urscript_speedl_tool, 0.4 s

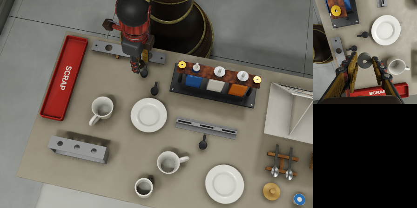R -49 1022 511, 1 100 0, -34 0 -94, 34. Camera 1221, 0 94 34, 100 0 0

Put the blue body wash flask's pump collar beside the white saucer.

speedl(in_tool([-0.028, 0.018, 0.192, 0.01, 0.00, 1.89]), a=5)
rq_move(202)
